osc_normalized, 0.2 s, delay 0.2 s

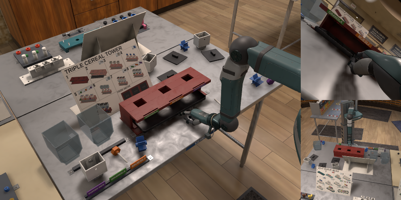R 498 -308 788, 40 -22 -89, 66 -60 45, 0, tips 33 78 95, 29 110 122, 5 40 64. Base. Camera 482 681 1811, 15 -73 -66, -98 -17 -4

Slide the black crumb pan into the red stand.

[0.058, -0.055, -0.001, 0.000, 0.000, 0.000, 1.00, 0.000, 0.000, 0.000, 0.000, 0.000, 0.000, 0.000, 0.000, 0.000, 0.000, 0.000, 0.000]
